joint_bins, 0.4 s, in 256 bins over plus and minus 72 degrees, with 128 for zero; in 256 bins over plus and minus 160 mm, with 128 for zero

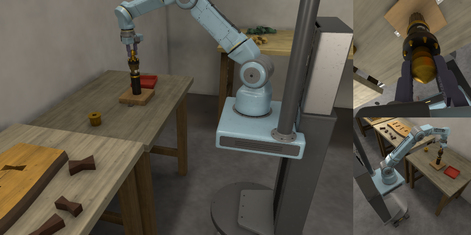R joints 16 43 9 67 -31 83 -4, 670 -122 1032, 0 0 -100, -45 -89 0, 28. Torso joints 519. Base. Camera 68 1087 1419, 26 -83 -49, -96 -28 -3

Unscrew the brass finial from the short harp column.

139 127 147 133 115 128 52 0 128 128 128 128
